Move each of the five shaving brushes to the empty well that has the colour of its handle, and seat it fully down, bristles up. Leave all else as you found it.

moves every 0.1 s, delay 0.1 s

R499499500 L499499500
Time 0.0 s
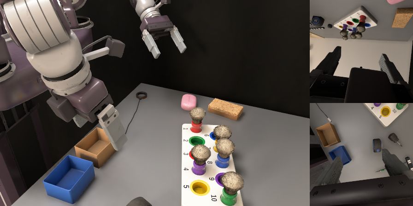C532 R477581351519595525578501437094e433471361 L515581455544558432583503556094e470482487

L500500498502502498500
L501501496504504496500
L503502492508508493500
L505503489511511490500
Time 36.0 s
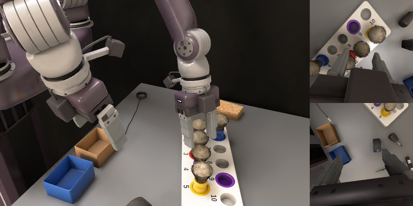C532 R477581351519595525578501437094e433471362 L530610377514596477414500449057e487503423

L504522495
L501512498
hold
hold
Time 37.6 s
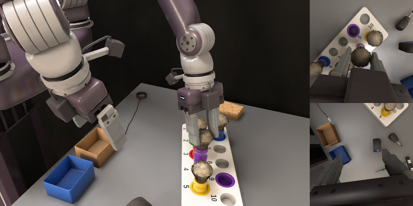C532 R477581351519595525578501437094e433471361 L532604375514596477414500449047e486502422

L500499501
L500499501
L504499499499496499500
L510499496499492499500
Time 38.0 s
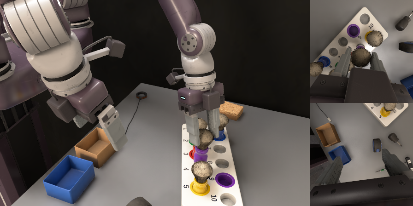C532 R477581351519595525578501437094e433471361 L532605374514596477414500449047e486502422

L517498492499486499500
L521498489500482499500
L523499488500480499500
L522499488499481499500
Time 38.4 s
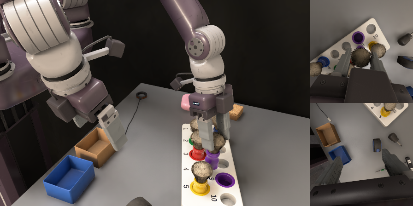C532 R477581351519595525578501437094e433471362 L541604370520596481429501429047e488509420

L519499490499484499500
L513498493499488499500
L507498497
hold
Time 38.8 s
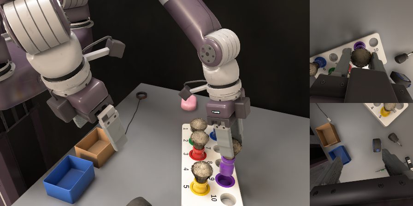C532 R477581351519595525578501437094e432471362 L547604366524596484443501418047e489515418

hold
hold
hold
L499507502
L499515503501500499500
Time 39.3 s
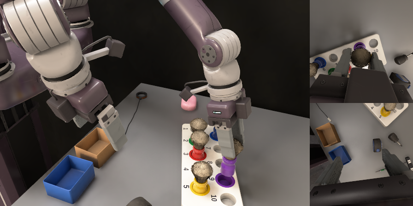C532 R477581351519595525578501437094e432471362 L547605366524596484443501418047e489516418

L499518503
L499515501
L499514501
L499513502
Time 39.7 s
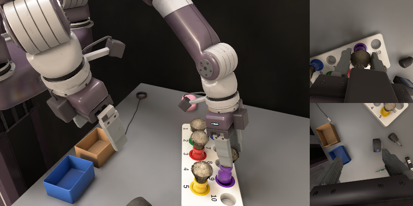C532 R477581351519595525578501437094e432471362 L547612366525596485443502418047e490521417

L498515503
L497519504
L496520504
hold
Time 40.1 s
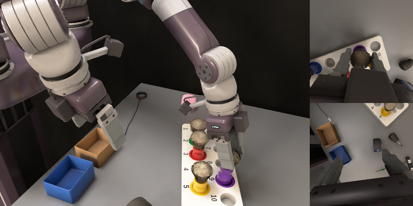C532 R477581351519595525578501437094e433471361 L548613366527595483443502418048e490523416

hold
hold
L494507507
L494498507
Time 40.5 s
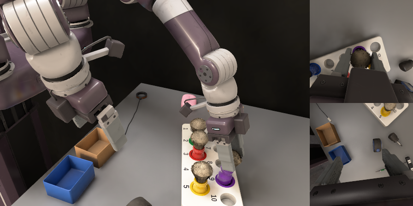C532 R477581351519595525578501437094e433471361 L548614365527595483443502418047e490523416

L496489506
L499479504
L499474502
L498478501
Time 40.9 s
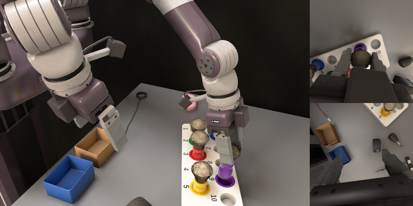C532 R478581351519595525578501437094e432471362 L547607367525596485443502418047e489517417

L498487501
hold
hold
hold
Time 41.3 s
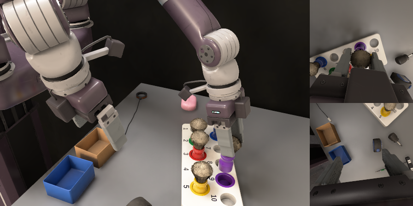C532 R477581351519595525578501437094e432471362 L547604367525596485443502418047e489515418

L500505500499499499500
L501511500497499498500
L501514500
L501513500498500499500
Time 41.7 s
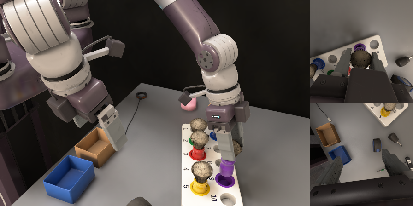C532 R477581351519595525578501437094e432471362 L548607366526595483444501417047e489517417

L500510500
L499507501
hold
hold
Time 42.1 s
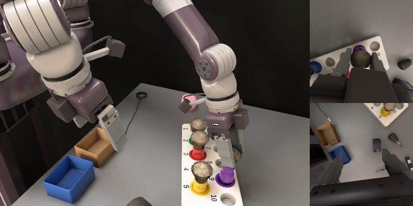C532 R477581351519595525578501437094e432471362 L548612366527595482444500417047e490520417

L499499501
hold
hold
L499503502
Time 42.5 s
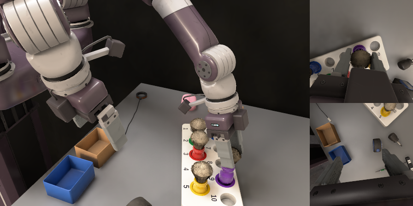C532 R477581351519595525578501437094e432471362 L548612366527595482444500417047e490520417

L499507502
L499509502
L500509501
L500511501
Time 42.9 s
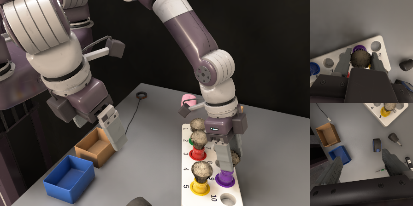C532 R477581351519595525578501437094e432471362 L548615366527595482444500417047e490522417

L499511501
L499505501
hold
hold
